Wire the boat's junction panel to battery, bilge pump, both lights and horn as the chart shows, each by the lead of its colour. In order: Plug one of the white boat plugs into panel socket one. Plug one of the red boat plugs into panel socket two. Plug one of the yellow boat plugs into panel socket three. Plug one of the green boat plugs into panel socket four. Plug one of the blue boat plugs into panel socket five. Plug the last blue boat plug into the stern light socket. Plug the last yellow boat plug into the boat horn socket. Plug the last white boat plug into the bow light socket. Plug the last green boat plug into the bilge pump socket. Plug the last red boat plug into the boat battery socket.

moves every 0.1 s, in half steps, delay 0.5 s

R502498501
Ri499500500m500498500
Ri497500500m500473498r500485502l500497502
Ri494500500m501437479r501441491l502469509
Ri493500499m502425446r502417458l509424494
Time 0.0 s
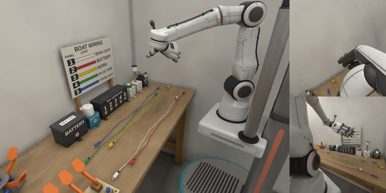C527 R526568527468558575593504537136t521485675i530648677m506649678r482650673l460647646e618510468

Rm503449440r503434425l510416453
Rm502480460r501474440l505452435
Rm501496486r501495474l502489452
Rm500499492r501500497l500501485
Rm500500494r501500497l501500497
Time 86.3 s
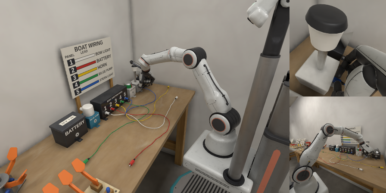C527 R491652587469595497545517588001t522550655i526580658m509564589r486561579l468559572e565561480

R538450484500504500500m500500503r500497505l501499506
R549434477502514501500t500496500m500500503l501499505
R559438479504524499500r500500503
R567456486504530499500r500501502
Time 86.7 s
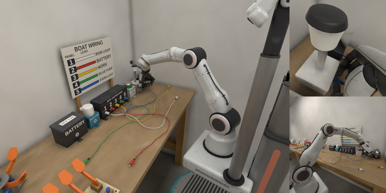C527 R491652587469595497545517588009t524545655i525588657m509563596r486559583l468557575e565561480

R572474495504536499500m500499502
R574486502505538498500r500501502
R571496505505538498500m500500501r500501501
R570504506505536498500
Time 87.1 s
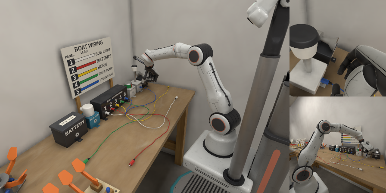C527 R500641584468595501551516585015t524541655i524593657m509562603r486555591l470555584e571555475

R567508508505538498500
R566514507504538499500
R566522507504538499500
R567526508505538498500
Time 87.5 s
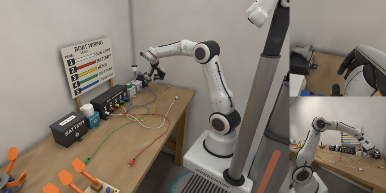C527 R515636584470595513571513569016t524540655i524593657m509561605r486556593l470555584e576551469

R567534508505536498500
R567540508505536498500
R563540508504532499500
R551534506503520499500
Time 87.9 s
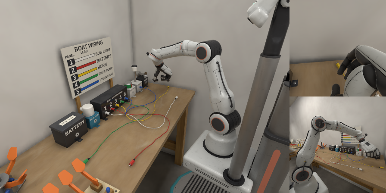C527 R528637586474594523586511550016t524540655i524593657m509562605r486557594l470555584e578550469

R533522503503510499500
R515508501
hold
hold
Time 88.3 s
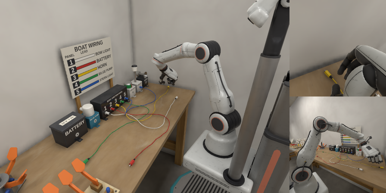C527 R545646589483593534597509523016t524540655i524593657m509562605r486557594l470555584e578552472

R500498500
R498498512
R496500528
R493506542
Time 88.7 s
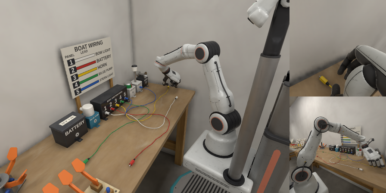C527 R551650590485592536598509516016t524540655i524593657m509562605r486557594l470555584e579552474

R492514544
R496528528500500500500
R498538510t500503500i500496499
R500536500t501505500i501494499
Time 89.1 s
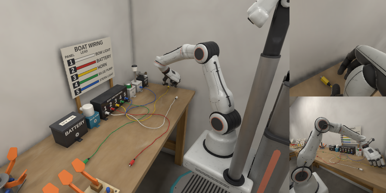C527 R551650591486592536598509516016t524540655i524593657m509562605r486557594l470555584e578553475

R501526496
R501512496i500495500
Rt500501500i500496500
Rt499502500i500496500
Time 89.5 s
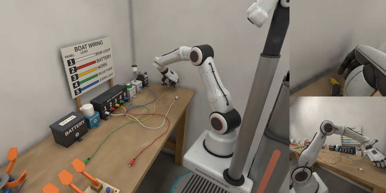C527 R549655599486593535598508516016t524541655i524593657m509562605r486557594l470555584e575558482

Rt500503500i501495500
Rt500504500i501495500
Rt500504500i500495500
Rt500501499i500499499
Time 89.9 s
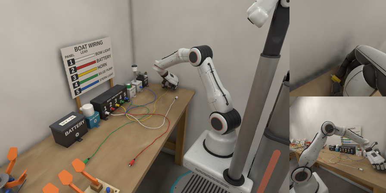C527 R549660599486592536598509516008t525545655i525587656m509562605r486557594l470555584e574559484

Rt501504497i501495497m500500497r500501497l500501498
Rt501507496i501492495m500499495r500500496l501501496
Rt501504498i501496498r500500496
Rt501505499i501495499m500500495r500500496l501501497
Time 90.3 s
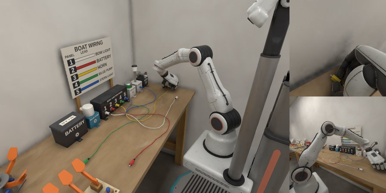C527 R549660599486592536598509516002t524548655i526582657m509562605r486557594l470555584e574559484

Rt501506498i501495498m500500495r500500496l500501497
R498492499t500504499i500497499m500500496r500501496l500501497
R496484499m500500496r500501496l500501497
R492470499500494500500m500500496r500501496l500501497
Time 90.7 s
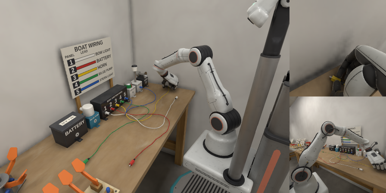C527 R549660599486592536598509516000t525550653i526579655m509561601r486557590l470556581e574559484

R488454498498484499500t501505499i501496499m500500496r499501496l500501497
R484446498496474499500m500501497l500501497
R477446500496468499500m500502498r499502498
R472454500496466499500m500502498
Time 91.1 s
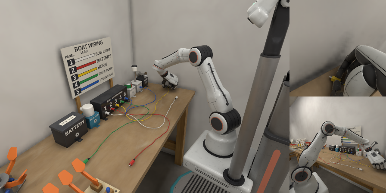C527 R549659599486592536598509516000t525550654i526579656m509561596r486557586l470558578e574559483

R468460499496466501500r500502499
R464468500496466501500r500502499
R460478505496466501500t501506497i501494497
R457492508496464501500t501505498i501495498
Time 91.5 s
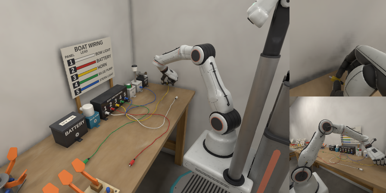C527 R545649599482593532595508530000t524551655i526579657m509562591r486559581l469559573e576557480

R456502509496464501500t501506497i501495497
R458514510497466501500t501507497i501494497
R459522513497466501500t501508496i501493496
R457526512496466501500t501509496i501492496
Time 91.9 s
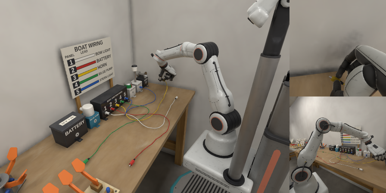C527 R537642599476594522584509553000t524551655i526579657m509564589r486561580l469559573e578554476

R456530516496466501500t501510495i501491495
R458526516497472501500i502490495
R465522515499482502500
R477514511501490503500
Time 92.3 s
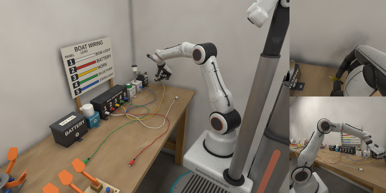C527 R527644601472595512568511573000t524551655i527579657m509564589r486561580l469559573e577555478

R490506505
hold
Rt501507497i500494497
Rt501505498i500496498m500501499r500500499l500500499
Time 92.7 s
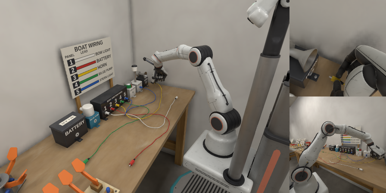C527 R518650604472596502551513585000t524551655i526579657m509564589r486561580l469559573e574559484

R492498504t502508496i501493496m500500501r499500500l501500500
R479498511498498499500t502511495i502490495m500500501
R469498516497496497500
R469500516t502513494i502488494m500500499
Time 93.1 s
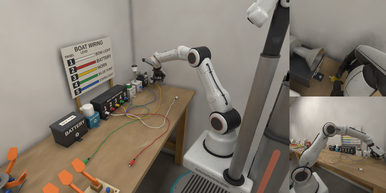C527 R515652605471596501547513587000t524551655i527579657m509564589r486561580l469559573e573561486

R474498514r500500499l500500499
R484498509t502515493i502487493
R492496504t503517492i503485491
R494498500t502513494i502488494r500501499
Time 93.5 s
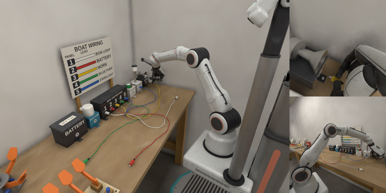C527 R512652607471596500546514588000t524551655i526579657m509564590r485561580l469559572e572563487

R494496500i502487493
Rt503515492i502485491r500501500
R496496499502502501500t504517491i503483489l501500501
Rt503520489i502480487
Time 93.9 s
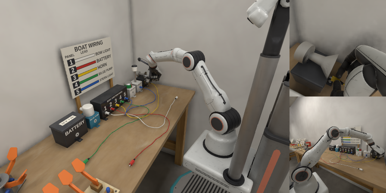C527 R507652610472596499546514588000t524551655i526578657m509564589r485561579l468559572e568568491

R494492498t504522488i502478485
R494494498500502500500t505524486i504477484
R492494499500504500500
R487494500502506501500
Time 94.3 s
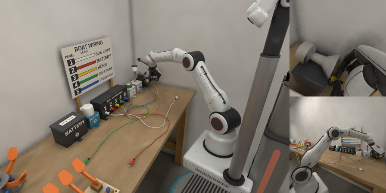C527 R507652610472596499546514588000t525552655i529579658m509564589r486561579l468559572e567568492

R485494501
R484494503
R483494505
R483496505
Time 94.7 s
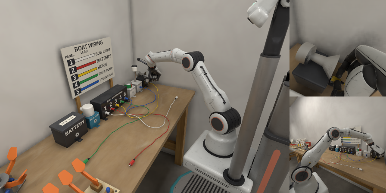C527 R506652610472596500548514587000t523552655i526579657m509564589r486562579l469560572e567569492

R487494502
hold
R487494502500500500500
hold
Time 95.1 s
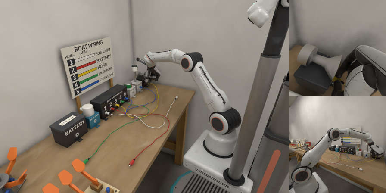C527 R505652610472596501550513586000t523552655i526579658m509564589r486562579l469560572e566570492

hold
R498494499502492501500
R507494498502488501500
R508494496500492500500
Rt504518491i504482489
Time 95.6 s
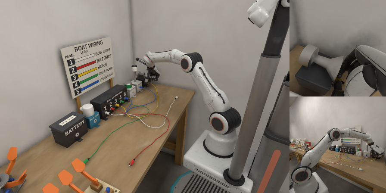C527 R504652611472596501550513585000t522552655i526579658m509564589r486562579l469560572e565571493

R501496498t501506497i501493497
R499496497t499500500i501500500l500500501
R499496497t499499500i500502500l500500501
Rt500498500i500502500l501500500
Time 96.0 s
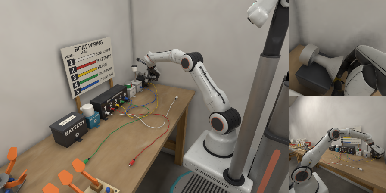C527 R504652611472596501547513587000t522552655i526579658m509564589r486562579l469560572e566570492

Rt500497500i500502500l501500500
Rt500494499i499507499m500499503r500499502l501499501
Rt501494500i499508499m500499508r500500505l500499502
Rt502501500i500502499m500497510r500499506l501496505
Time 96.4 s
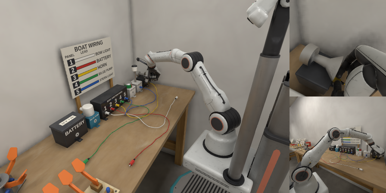C527 R504652611472596500545514588000t523551655i526579658m509564589r486562579l468560572e566570492

R510488497t502499500i500502500m500499510r500497509l501497508
R522472491t501495500i499505500m500500507r500497507
R537448480500504500500m499501505r500499503l501500505
R550432469500514500500r500500503
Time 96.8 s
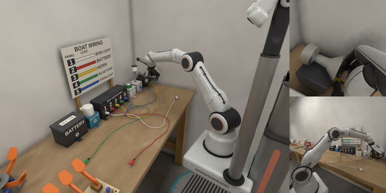C527 R504652611472596500545513588004t522548655i526583658m509563590r486561580l469559573e566570492

R558436453503524499500l501500502
R559458432504532499500m500500501r500499502
R554478422503536499500r500499501l500500501
R550488420503538499500r500499501
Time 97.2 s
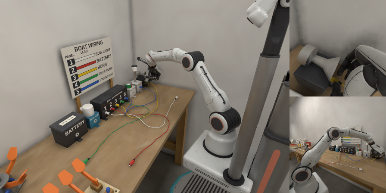C527 R506649610472596500545513588010t524544655i525590657m509561602r486558590l469555581e568568491

R547494424503540499500
R545498425503538499500
R542502426501538498500
R541502428500538500500
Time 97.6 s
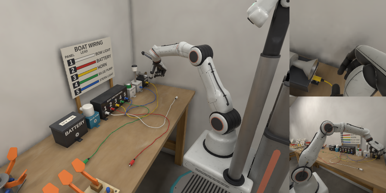C527 R518637601472596507559512580016t524540655i524593657m508562605r486558593l470555584e575557479

R541504428502538501500
R541508430503538499500
R541512428501540498500
R541514428501540498500
